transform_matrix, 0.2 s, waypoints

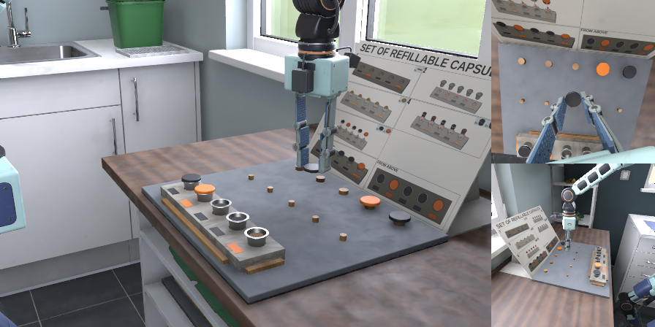R 599 -95 98, 1 0 -100, 25 -97 1, 34. Camera -34 -797 424, 53 77 -34, 82 -57 0
matrix: 0.967 0.255 0.012 0.599 0.255 -0.967 -0.003 -0.095 0.011 0.006 -1.000 0.098; gripper: 0.034

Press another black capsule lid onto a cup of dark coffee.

matrix: 0.966 0.259 0.006 0.497 0.259 -0.966 0.001 -0.084 0.006 0.000 -1.000 0.098; gripper: 0.025
